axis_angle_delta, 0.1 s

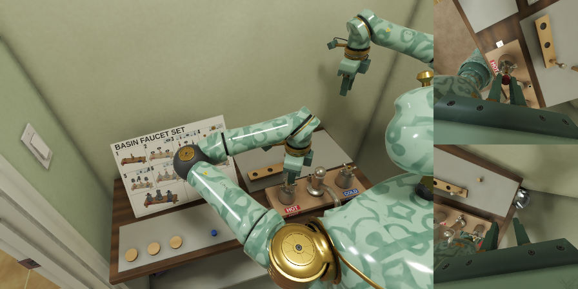R 565 -173 1140, 0 -1 -100, 59 -81 1, 32. L 355 107 1022, 0 1 -100, 82 -57 0, 17. Base. Camera -97 381 1675, 71 -9 -70, -23 -97 -10

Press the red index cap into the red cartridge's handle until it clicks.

right position: 0.0 0.0 0.0
left position: 0.0 0.0 0.0; gripper: 0.9
base: 0.0 0.0 0.0
